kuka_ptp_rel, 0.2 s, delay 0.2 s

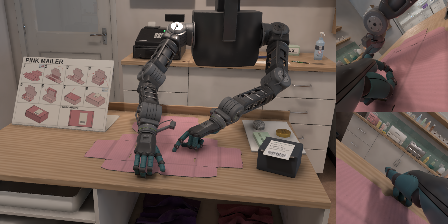R joints 56 24 -41 42 31 -35 18, 814 -347 -14, 28 -3 -96, 96 -8 29, 0, tips 64 96 80, 23 67 98, 5 71 104, -13 65 98. L joints 56 -7 -60 47 63 -33 -23, 647 -205 -14, 17 -31 -94, -50 79 -35, 0, tips 33 -77 95, 29 -111 121, 5 -40 64, -10 -37 59. Torso joints 321. Base. Camera 1751 -280 547, -94 -1 -34, -1 100 0

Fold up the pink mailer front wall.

R: PTP_REL {A1 -0.58, A2 0.49, A3 0.07, A4 1.26, A5 -0.36, A6 -0.41, A7 0.63}
